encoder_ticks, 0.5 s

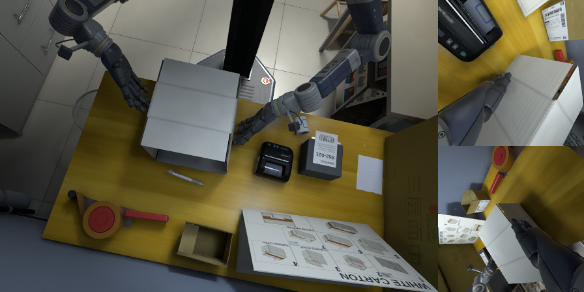R joints 67 49 -54 87 93 -93 86, 486 -225 1004, 2 100 -6, 43 -6 -90, 26, tips 56 104 74, 26 143 97, 0 146 109, -18 144 98, -40 123 85. L joints 57 42 -92 91 79 -48 100, 479 7 861, 4 -100 -6, -40 -7 91, 30, tips 55 -104 74, 27 -144 97, 6 -153 102, -22 -145 98, -39 -118 91. Torso joints 562. Base. Camera 821 -26 1645, -30 1 -95, -19 98 7
2808,2603,1435,3042,3108,992,3031,26,56,104,74,26,143,97,0,146,109,-18,144,98,-40,123,85,2700,2522,1000,3088,2950,1498,3190,30,55,-104,74,27,-144,97,6,-153,102,-22,-145,98,-39,-118,91,562,0,0,2048

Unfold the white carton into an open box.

2790,2558,1417,3114,3061,1041,3106,29,56,104,74,27,142,97,0,154,101,-18,145,97,-40,122,86,2595,2540,1127,2910,3178,1384,3023,28,55,-104,74,27,-144,97,5,-150,106,-17,-149,93,-40,-123,85,562,0,0,2048
